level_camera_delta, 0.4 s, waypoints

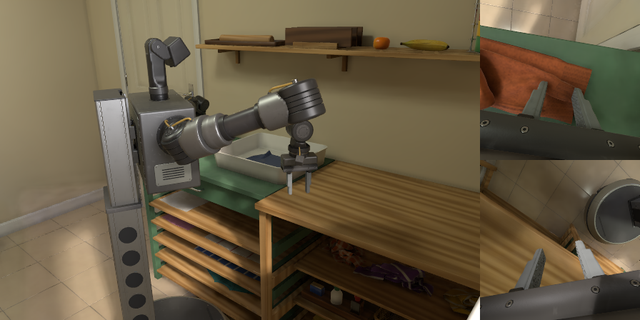R 173 562 1260, 0 100 0, -99 0 -12, 48. L -273 683 2352, -18 96 22, 73 -2 68, 40. Base. Camera 704, -1 34 94, 100 4 0

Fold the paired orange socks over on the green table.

R500500500 L500504501 B500500500
